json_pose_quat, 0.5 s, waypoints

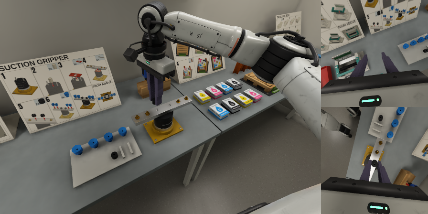R 525 -143 190, 1 0 -100, 93 36 1, 23. L 456 407 212, 54 -5 -84, -10 -100 0, 55. Base. Camera 148 -28 525, 68 -24 -69, -34 -94 0
{"right": {"position": [0.525, -0.143, 0.190], "rotation": [0.003, 0.565, 0.825, 0.003], "gripper": 0.023}, "left": {"position": [0.456, 0.407, 0.212], "rotation": [0.014, 0.957, -0.047, 0.284], "gripper": 0.055}, "base": [0.000, 0.000, 0.000]}

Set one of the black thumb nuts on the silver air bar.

{"right": {"position": [0.535, -0.206, 0.166], "rotation": [0.001, 0.439, 0.898, 0.002], "gripper": 0.000}, "left": {"rotation": [0.013, 0.957, -0.047, 0.284]}}
